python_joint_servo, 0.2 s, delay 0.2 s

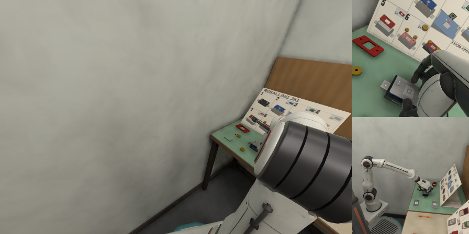R joints 53 4 114 -12 28 14, 439 -455 29, 15 6 -99, 38 -92 0, 26, tips 23 33 155, 24 98 157, 9 63 92, -14 60 82, -31 59 74. Torso joints 305. Base. Camera 28 140 589, 82 -14 -56, -17 -99 0
arm.servo_j([0.919, 0.077, 1.984, -0.204, 0.487, 0.252])
arm.gripper.move(0.026)
arm.move_thumb(0.023, 0.033, 0.155)
arm.move_index(0.024, 0.098, 0.157)
arm.move_middle(0.009, 0.063, 0.092)
arm.move_ring(-0.014, 0.060, 0.082)
arm.move_little(-0.031, 0.059, 0.074)
torso.move(0.305)
base.move(0.000, 0.000, 0.000)

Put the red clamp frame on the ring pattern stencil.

arm.servo_j([0.917, 0.077, 1.985, -0.207, 0.486, 0.256])
arm.gripper.move(0.030)
arm.move_thumb(0.022, 0.031, 0.156)
arm.move_index(0.023, 0.102, 0.158)
arm.move_middle(0.009, 0.062, 0.102)
arm.move_ring(-0.014, 0.056, 0.088)
arm.move_little(-0.031, 0.058, 0.078)
